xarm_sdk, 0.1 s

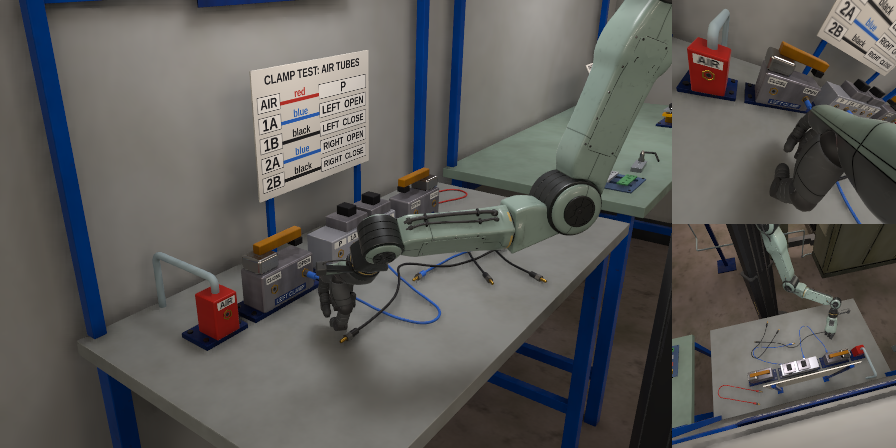R 623 35 34, 14 6 -99, 40 -92 0, 11, tips 22 35 129, 23 78 130, 8 52 89, -13 48 80. Base. Camera 509 1103 689, 9 -92 -38, -100 -8 -2
arm.set_servo_cartesian([622.5, 34.8, 34.0, 179.9, -8.4, 23.5])
arm.set_gripper_position(80)
arm.move_thumb(22.0, 35.1, 128.6)
arm.move_index(23.3, 77.6, 130.1)
arm.move_middle(8.3, 52.5, 89.3)
arm.move_ring(-13.4, 48.1, 79.7)
base.move(0.0, 0.0, 0.0)

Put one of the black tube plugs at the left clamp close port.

arm.set_servo_cartesian([609.3, 35.3, 36.9, 180.3, -8.7, 32.4])
arm.set_gripper_position(82)
arm.move_thumb(21.6, 35.0, 128.5)
arm.move_index(23.3, 77.4, 130.1)
arm.move_middle(8.3, 52.7, 88.9)
arm.move_ring(-13.4, 48.9, 79.5)
